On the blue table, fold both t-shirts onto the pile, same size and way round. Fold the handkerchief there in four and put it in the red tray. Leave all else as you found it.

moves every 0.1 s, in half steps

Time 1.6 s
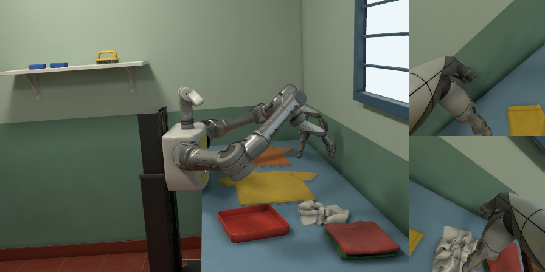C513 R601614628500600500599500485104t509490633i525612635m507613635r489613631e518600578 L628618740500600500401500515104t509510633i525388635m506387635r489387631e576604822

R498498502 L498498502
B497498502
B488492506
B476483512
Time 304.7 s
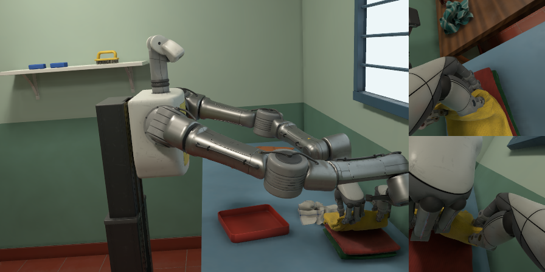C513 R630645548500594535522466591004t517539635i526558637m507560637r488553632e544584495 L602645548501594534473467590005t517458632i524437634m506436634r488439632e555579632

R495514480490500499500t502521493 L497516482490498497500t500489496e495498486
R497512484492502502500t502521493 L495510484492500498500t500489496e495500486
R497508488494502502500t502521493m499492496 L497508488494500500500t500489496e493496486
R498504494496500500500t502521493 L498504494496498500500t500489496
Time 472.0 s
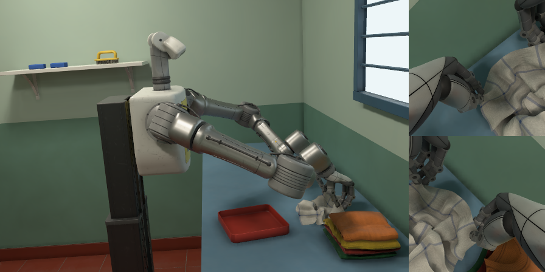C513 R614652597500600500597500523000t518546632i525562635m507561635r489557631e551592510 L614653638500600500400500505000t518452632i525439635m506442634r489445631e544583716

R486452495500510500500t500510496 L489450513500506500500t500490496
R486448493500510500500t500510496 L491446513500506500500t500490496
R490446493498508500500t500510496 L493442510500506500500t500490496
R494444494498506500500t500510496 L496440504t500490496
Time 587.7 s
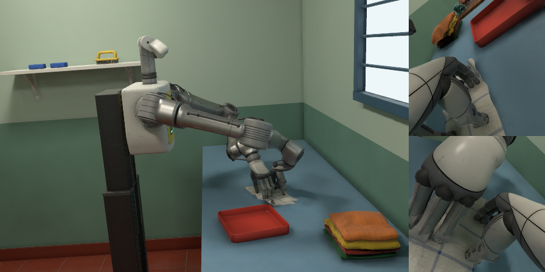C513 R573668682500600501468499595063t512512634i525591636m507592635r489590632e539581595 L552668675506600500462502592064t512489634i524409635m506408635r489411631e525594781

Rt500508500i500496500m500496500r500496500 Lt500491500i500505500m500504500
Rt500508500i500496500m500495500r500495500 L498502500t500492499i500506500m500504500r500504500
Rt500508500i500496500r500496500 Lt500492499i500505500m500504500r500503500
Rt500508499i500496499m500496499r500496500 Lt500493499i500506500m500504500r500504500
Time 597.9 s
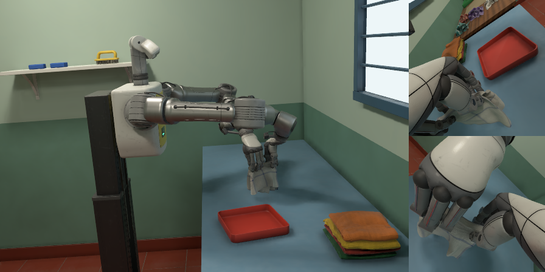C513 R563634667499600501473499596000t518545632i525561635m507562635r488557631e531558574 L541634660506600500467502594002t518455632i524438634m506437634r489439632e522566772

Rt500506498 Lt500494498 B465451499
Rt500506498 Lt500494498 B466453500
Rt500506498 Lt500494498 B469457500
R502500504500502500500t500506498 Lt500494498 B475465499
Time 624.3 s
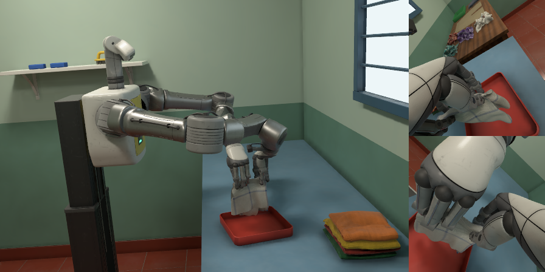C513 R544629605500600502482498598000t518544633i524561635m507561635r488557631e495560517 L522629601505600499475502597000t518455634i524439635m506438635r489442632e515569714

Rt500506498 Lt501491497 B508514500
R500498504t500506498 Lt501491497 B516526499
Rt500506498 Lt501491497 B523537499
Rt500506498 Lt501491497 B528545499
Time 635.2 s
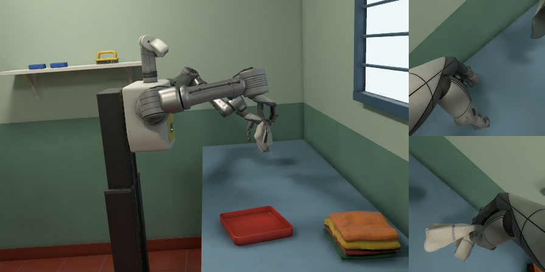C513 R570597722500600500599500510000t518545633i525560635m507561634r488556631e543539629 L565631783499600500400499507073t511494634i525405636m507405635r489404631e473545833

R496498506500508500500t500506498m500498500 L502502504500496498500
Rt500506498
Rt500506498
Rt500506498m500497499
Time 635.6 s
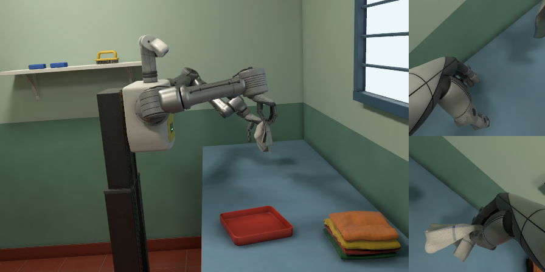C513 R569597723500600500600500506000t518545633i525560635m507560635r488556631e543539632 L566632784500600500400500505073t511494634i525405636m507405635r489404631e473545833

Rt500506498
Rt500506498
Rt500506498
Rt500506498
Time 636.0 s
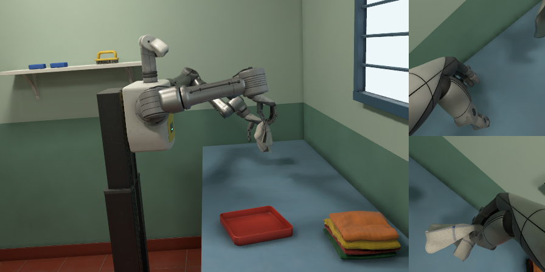C513 R569597723500600500600500506000t518545633i525560635m507560635r488556631e543539632 L566632784500600500400500505073t511494634i525405636m507405635r489404631e473545833

Rt500506498
Rt500506498
Rt500506498
Rt500506498
Rt500506498
Rt500506498
R498498496t500506498
R502502492t500506498
R509506488500498498500t500506498
R517510483500496496500t500506498
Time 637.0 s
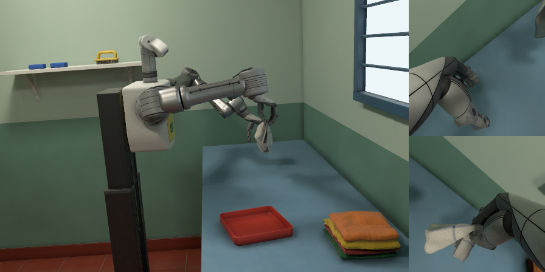C513 R571598722500600499600500507000t518545633i525560635m507560635r488556631e543539630 L565632784500600500400500505073t511494634i525405636m507405635r489404631e473545833

R521512477502496494500t500506498
R524516473502496494500t500506498
R526520471500496494500t500506498
R528520474500496494500t500506498
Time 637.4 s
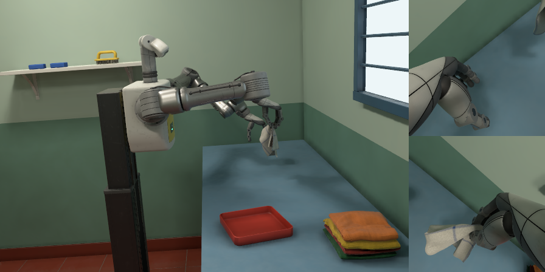C513 R576601718504600500599496510000t518545633i525560635m507560635r488556631e544543625 L566631783500600500400500505073t511494634i525405636m507405635r489404631e473545833

R528522474500496494500t500506498
R526522471502496494500t500506498
R526522471502496494500t500506498e500514474
R524524473502496494500t500506498
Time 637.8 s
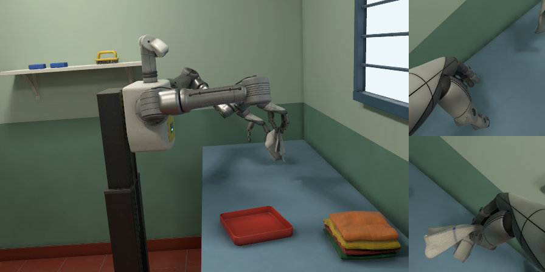C513 R583606712508600501599492513000t518545633i525560635m507560635r488556631e544546619 L566632784500600500400500505073t511494634i525405636m507405635r489404631e473546833

R524524473500496494500t500506498
R524526473500496494500t500506498 L498498498
R524526475502494494500t500506498
R524526475502494494500t500506498
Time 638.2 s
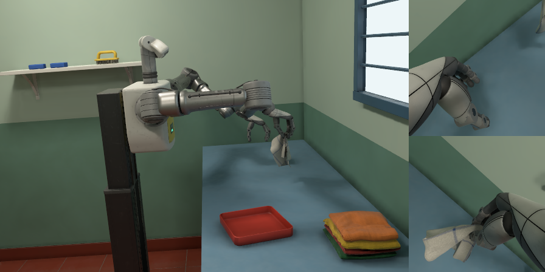C513 R589612708512599502598488517000t518545633i525560635m507560635r488556631e544550614 L566632784500600500400500505073t511494634i525405636m507405635r489404631e473546833

R524526473502496492500t500506498
R524528473502496492500t500506498
R526528473502494492500t500506498
R526530473500494492500t500506498e495524480
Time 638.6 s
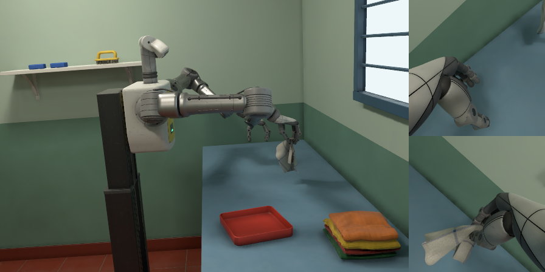C513 R595618703517598504596482520000t518545633i525560635m507560635r488556631e543556608 L566632783500600500400500505073t511494634i525405636m507405635r489404631e473546833

R524530473503494490500t500506498e495524480
R522532475503494490500t500506498
R519536477502494492500t500506498
R515534481502494492500t500506498
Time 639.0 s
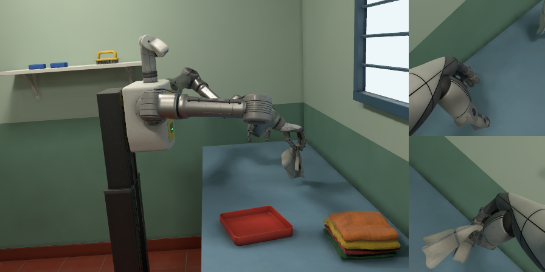C513 R600626698523597506594476524000t518545633i525560635m507560635r488556631e542562604 L566632783500600500400500505073t511494634i525405636m507405635r489404631e473546833

R507534482502494492500t500506498
R497534484502496492500t500506498
R489536485502498494500t500506498
R481540489502500496500t500506498e492532492
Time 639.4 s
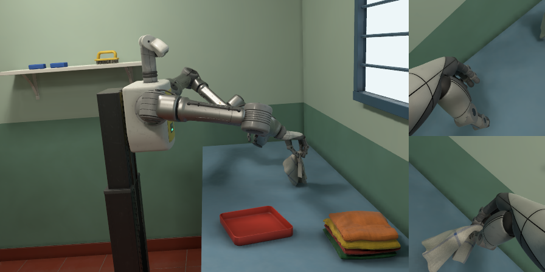C513 R601633695527596508592471527000t518545633i525560635m507560635r488556631e540570600 L566632783500600500400500505073t511494634i525405636m507405635r489404631e473545833

R475540490502500496500t500506498
R472536494t500506498
R470534494500502498500t500506498
R468532496t500506498
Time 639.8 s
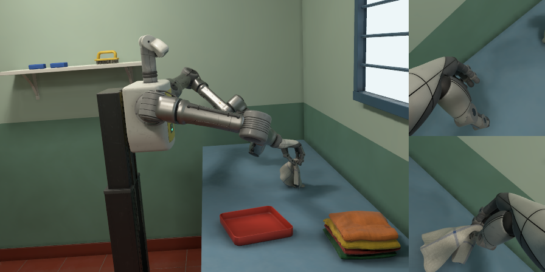C513 R596642694529595509592469526000t518545633i525560635m507560635r488556631e539576599 L566632783500600500400500505073t511494634i525405636m507405635r489404631e473546833

R466530496500502500500t500506498
R464528498500502500500t500506498e494524502
R462528498500502500500t500506498e494524504
R460526500500502500500t500506498e494524504
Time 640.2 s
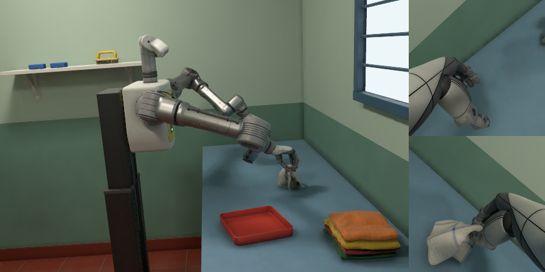C513 R589648693530595508592469525000t518545633i525560635m507560635r488556631e537582598 L566632783500600500400500505073t511494634i525405636m507405635r489404631e473546833

R460526500500504500500t500506498e494524506
R460524498500504502500t500506498
R460522500500502504500t500506498
R460522500498502506500t500506498
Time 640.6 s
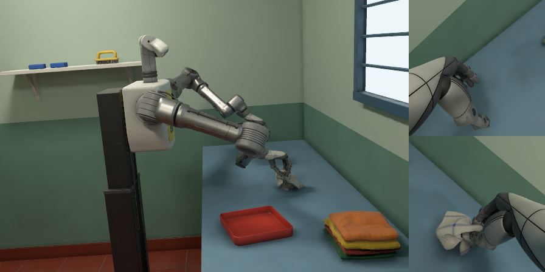C513 R580654693529596507593470523000t518545633i525560635m507560635r488556631e536587599 L566632783500600500400500505073t511494634i525405636m507405635r489404631e473545833

R460520500498504506500t500506498
R458518499498504506500t500506498e498514508
R458518499500504508500t500506498e500510508
R458514499500504508500t500506498
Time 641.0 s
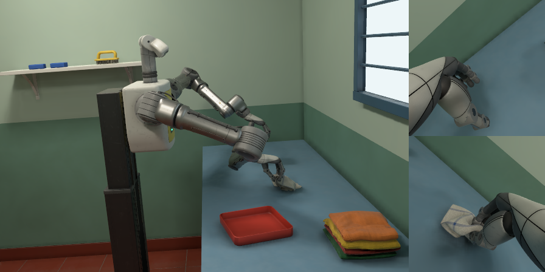C513 R572658693524597506595475521000t518545633i525560635m507560635r488556631e535590600 L566632783500600500400500505073t511494634i525405636m507405635r489404631e473546833

R458512498498504508500t500506498
R462508498498504508500t500506498
R468506500500504508500t500506498
R476504501500502506500t500506498
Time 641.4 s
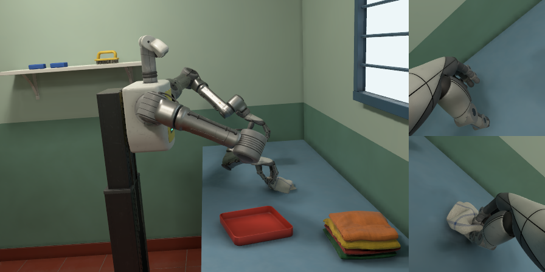C513 R564661693519598504596481518000t518545633i525560635m507560635r488556631e534593600 L566632783500600500400500505073t511494634i525405636m507405635r489404631e473546833

R482502499t500506498
R492500498498500502500t500506498
Rt500506498e504494506
Rt500506498
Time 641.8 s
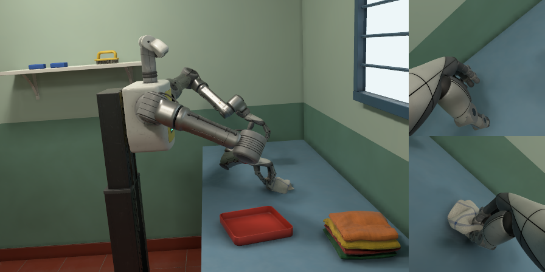C513 R562661693517598503597483518000t518545633i525560635m507560635r488556631e534594601 L566632783500600500400500505073t511494634i525405636m507405635r489404631e473546833

Rt500506498
Rt500506498
R496498498t500506498
R494498498t499501499i499499499m499502499r500504500
R490496497t497488501i500510501m500511501r500510500
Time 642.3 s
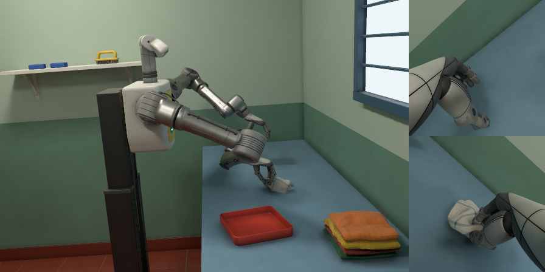C513 R562661693517598503597483518000t518545633i525560635m507560635r488557631e534593601 L566632783500600500400500505073t511494634i525405636m507405635r489404631e473546833

R486496497t496478501i500518501m500516500r500522500
R486496497t496477502i500519501m500517501r501517500
R486496497m500511500r501511500
R488496497t499494500m500506500r500507500
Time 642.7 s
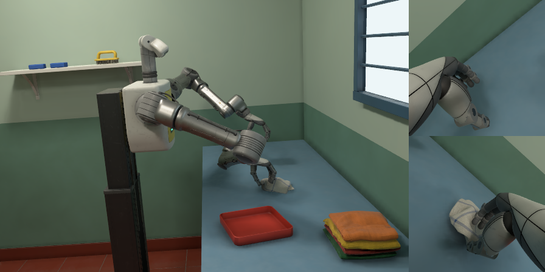C513 R559661693517598503597483518040t514523634i525579635m507578635r489577631e533594601 L566632783500600500400500505073t511494634i525405636m507405635r489404631e473546833

R486496497
R486496497
R486496497e502498502
R488498497e502496502
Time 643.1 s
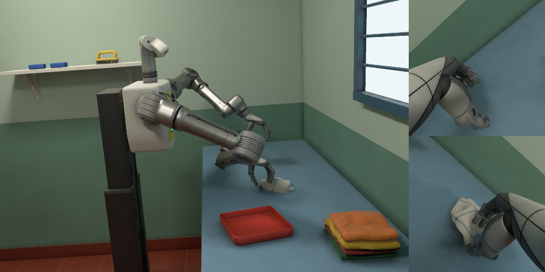C513 R557660693517598503597483518043t514521634i525581635m507581635r488582632e533594600 L566632783500600500400500505073t511494634i525405636m507405635r489404631e473546833

R488496497
R486496497
R486498497
R486496497
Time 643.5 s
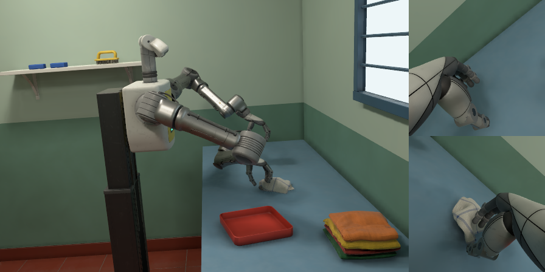C513 R554660692517598503597483518043t514521634i525581635m507581635r488582632e533595600 L566632783500600500400500505073t511494634i525405636m507405635r489404631e473546833

R490492497500502502500
R496488498
R500480498500504506500
R502472496500506508500
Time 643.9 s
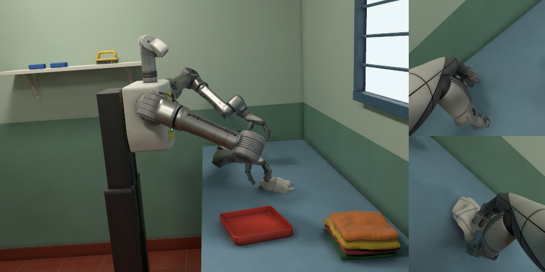C513 R553658692515599502598485516043t514521634i525581635m507581635r488582632e533594600 L566632783500600500400500505073t511494634i525405636m507405635r489404631e473546833

R502468496499508510500e512476503
R502470494499508512500
R504472494499508510500
R508476494500506506500
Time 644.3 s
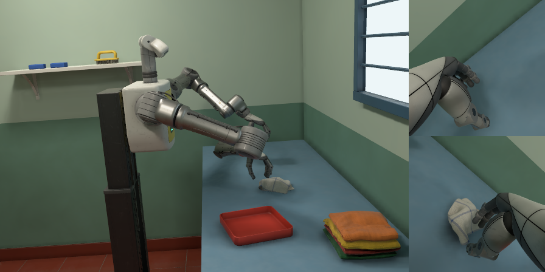C513 R554652691507600501599492511043t514521634i525581635m507581635r488582632e535590600 L566632783500600500400500505073t511494634i525405636m507405635r489404631e473546833

R512480493500504504500
R516482493
R523482491500502502500
R529484492500504502500
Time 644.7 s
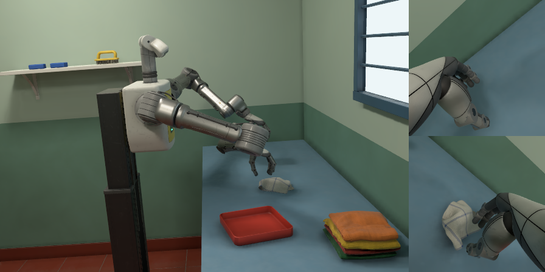C513 R558648690505600501600495508043t514521634i525581635m507581635r488582632e536587599 L566632783500600500400500505073t511494634i525405636m507405635r489404631e473546833

R533486492500504502500e508476500
R535488492500502504500e508474498
R537490492500502502500
R535492492500502502500
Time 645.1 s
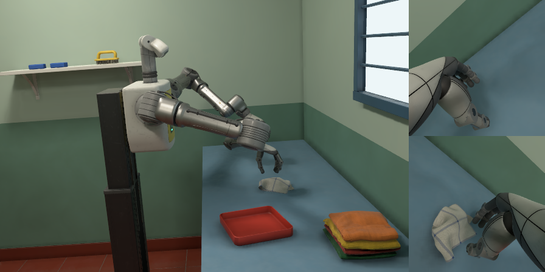C513 R566646689503600501600497506043t514521634i525581635m507581635r488582632e537582598 L566632784500600500400500505073t511494634i525405636m507405635r489404631e473546833

R527496492
R518496495500502500500
R510498497
R502498498
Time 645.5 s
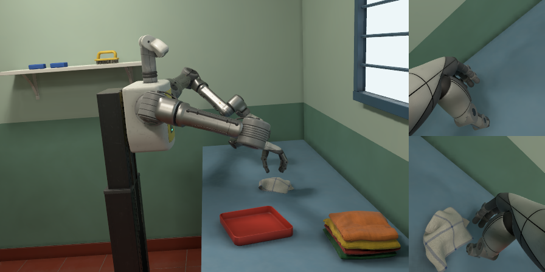C513 R570645688502600500600498505043t514521634i525581635m507581635r488582632e537581598 L566632783500600500400500505073t511494634i525405636m507405635r489404631e473546833

hold
hold
R498500498502504500500t500501500i500498500m500498500r500498500
R502504496500508500500t500505500m500499500
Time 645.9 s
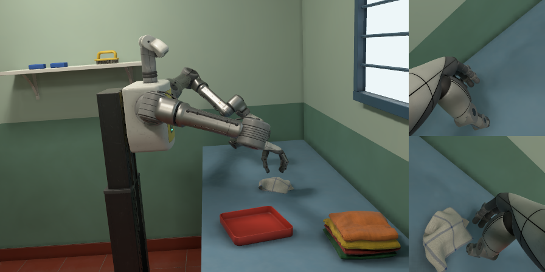C513 R571646688502600501600498503042t514522634i525580635m507580635r488581632e537582598 L566632783500600500400500505073t511494634i525405636m507405635r489404631e473546833

R504508496500514500500t500501500i500499500
R506512496500518500500t500503500i500499500m500499500
R506516494500522500500t500499500
R506518494500526500500t500499500
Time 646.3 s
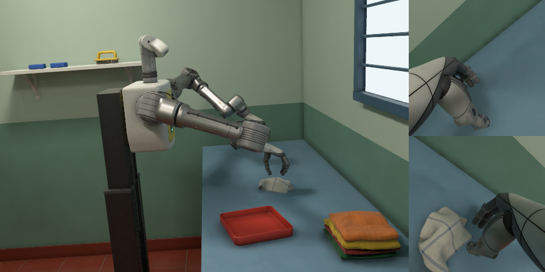C513 R572649688501600500599499489038t514524634i525579635m507579635r488580632e537585601 L566632784500600500400500505073t511494634i525405636m507405635r489404631e473546833

R506520494500526500500e499520524
R506522496500526498500e500516528
R504522496500528498500e498522530
R504522496500528500500
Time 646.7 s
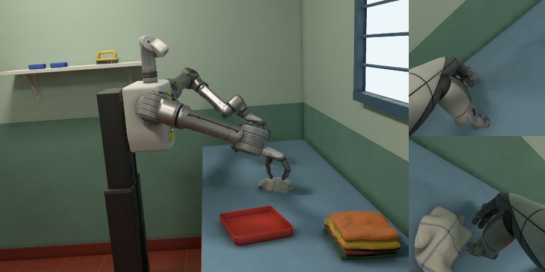C513 R574654687502600500595499469039t514523634i525578635m507579635r488580632e536589606 L566632783500600500400500505073t511494634i525405636m507405635r489404631e473546833

R502524498500524500500
R502524498500522500500
R500524498500518500500
R500526500500514500500
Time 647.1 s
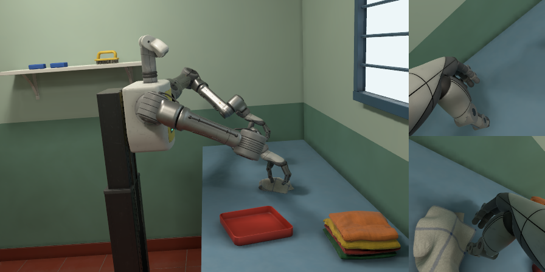C513 R575659687501600500589499455039t514523634i525578635m507579635r488580632e535595611 L566632783500600500400500505073t511494634i525405636m507405635r489404631e473546833

R500528500498512498500
R500526500500508498500
R498524500500504500500
R498520498500502500500e498506508
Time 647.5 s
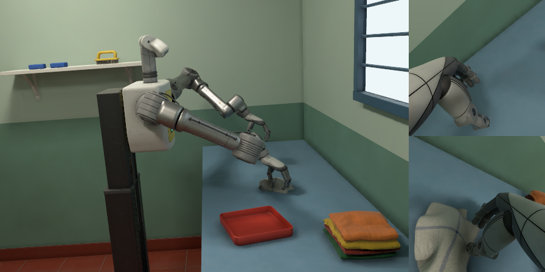C513 R575665687501600499587499450039t514523634i525578635m507579635r488580632e533599614 L566632784500600500400500505073t511494634i525405636m507405635r489404631e473546833

R498516498e500502506
R498510498
hold
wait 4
R498500498
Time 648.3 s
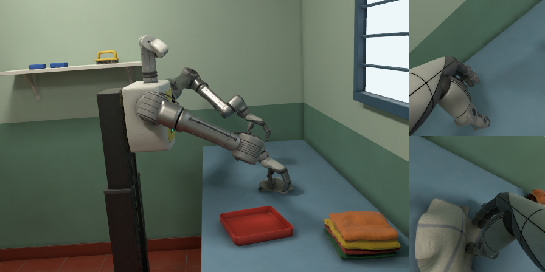C513 R575667687501600499587498450039t514523634i525578635m507579635r488580632e533599615 L566632783500600500400500505073t511494634i525405636m507405635r489404631e473546833

hold
hold
R498500498
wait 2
R498500500
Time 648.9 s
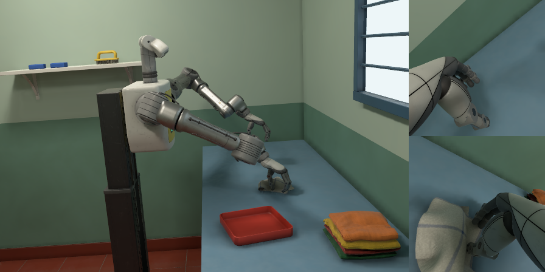C513 R575668687501600500587499450039t514523634i525578635m507579635r488580632e533600615 L566632783500600500400500505073t511494634i525405636m507405635r489404631e473546833

hold
hold
R498500498t500501500i500498500m500499500r500498500
Rt500503500r500495500
Rt500507499i500496499m500498500r500494500
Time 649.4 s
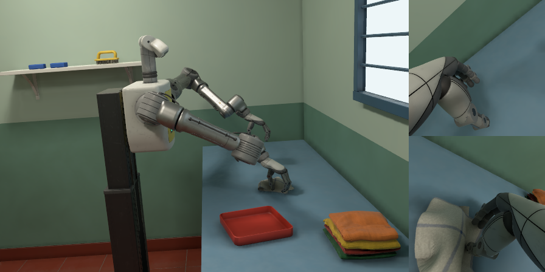C513 R575668687501600500587499450037t514524634i525577635m507578635r488577632e533600615 L566632783500600500400500505073t511494634i525405636m507405635r489404631e473546833

Rt500501500i500499500m500501500r500499500
Rt500504500i500497500m500499500r500498500
R498500498t500498500i500501500r500503500
Rt500499500i500499500r500499500
Rt500501500r500499500
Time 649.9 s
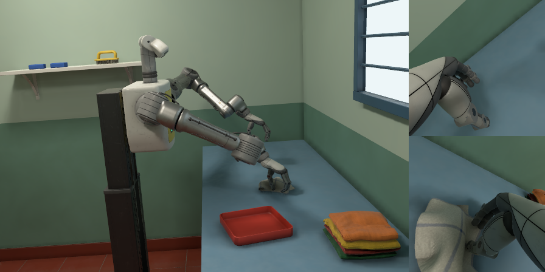C513 R575668687501600500587499450034t515526634i525575635m507577635r488576632e533600615 L566632783500600500400500505073t511494634i525405636m507405635r489404631e473546833

Rt500505500i500497500r500495500
Rt500508499i500495500m500499500
Rt500508498i500496499
Rt500507498i500496499m500497499r500498500
